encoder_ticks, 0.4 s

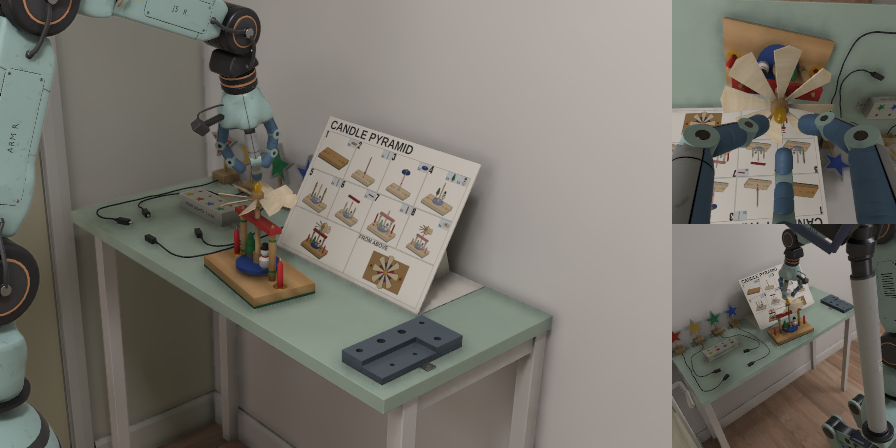R joints -5 -2 99 2 56 -57, 477 51 216, 23 7 -97, 47 87 17, 32, tips 0 -24 146, 21 12 146, -21 12 147. Torso joints 76. Base. Camera -440 -1146 724, 63 68 -38, 74 -67 2
1989,2024,3180,2071,2684,1403,32,0,-24,146,21,12,146,-21,12,147,76,0,0,2048

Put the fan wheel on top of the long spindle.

1879,1959,3209,2014,2721,1532,34,0,-25,146,22,12,146,-22,13,147,76,0,0,2048
